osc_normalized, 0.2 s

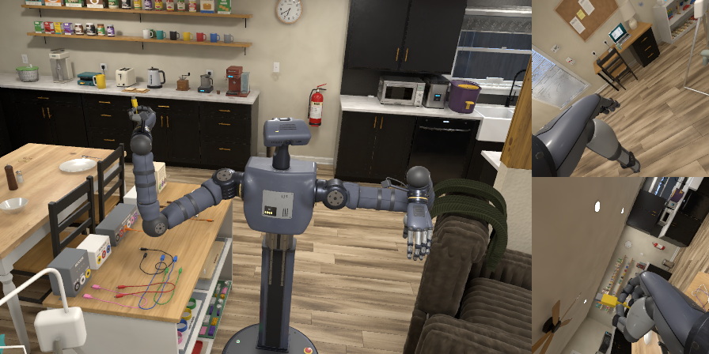R 112 -569 770, -50 -80 32, -85 53 2, 0, tips 18 36 106, 19 53 108, 7 44 67, -10 42 60, -21 40 54. L 412 452 472, 0 0 -100, -100 0 0, 96, tips 15 12 123, 21 -106 124, 4 -106 125, -13 -107 122, -28 -104 102. Base. Camera 1563 120 1198, -90 -11 -42, -13 99 4

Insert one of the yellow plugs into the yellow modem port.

[0.000, 0.000, 0.000, 0.000, 0.000, 0.000, 1.00, 0.000, 0.000, 0.000, 0.000, 0.000, 0.000, 0.000, 0.000, 0.000, 0.000, 0.000, 0.000, 0.000, 0.000, 0.000, 0.000, 0.000, 0.000, 0.000, 0.000, 0.000, -1.00, 0.000, 0.000, 0.000, 0.000, 0.000, 0.000, 0.000, 0.000, 0.000, 0.000, 0.000, 0.000, 0.000, 0.000, 0.000, 0.214, 0.000, 0.000]
